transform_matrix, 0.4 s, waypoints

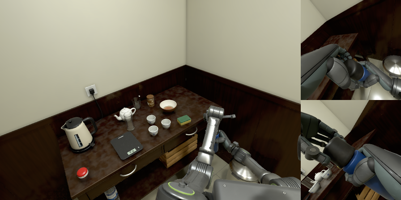R 804 108 16, 18 98 -7, 98 -17 13, 32, tips 18 31 146, 25 84 148, 5 77 146, -15 83 145, -33 93 129. L 791 71 105, 4 -8 -100, -100 -8 -4, 87, tips 18 -3 148, 25 -108 149, 5 -108 149, -15 -109 145, -33 -110 128. Camera -99 237 904, 81 23 -54, 20 -97 -11
right matrix: -0.112 0.978 0.176 0.804 0.094 -0.166 0.982 0.108 0.989 0.127 -0.074 0.016; gripper: 0.032; thumb: 0.018 0.031 0.146; index: 0.025 0.084 0.148; middle: 0.005 0.077 0.146; ring: -0.015 0.083 0.145; little: -0.033 0.093 0.129
left matrix: 0.077 -0.996 0.042 0.791 -0.994 -0.080 -0.076 0.071 0.079 -0.036 -0.996 0.105; gripper: 0.087; thumb: 0.018 -0.003 0.148; index: 0.025 -0.108 0.149; middle: 0.005 -0.108 0.149; ring: -0.015 -0.109 0.145; little: -0.033 -0.110 0.128

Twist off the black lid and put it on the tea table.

right matrix: -0.112 0.978 0.176 0.805 0.099 -0.165 0.981 0.109 0.989 0.128 -0.078 0.017; gripper: 0.017; thumb: 0.020 0.058 0.139; index: 0.025 0.071 0.146; ring: -0.015 0.084 0.145; little: -0.033 0.087 0.130
left matrix: -0.696 -0.717 0.049 0.789 -0.718 0.691 -0.082 0.074 0.025 -0.093 -0.995 0.105; middle: 0.005 -0.109 0.149; little: -0.033 -0.110 0.129
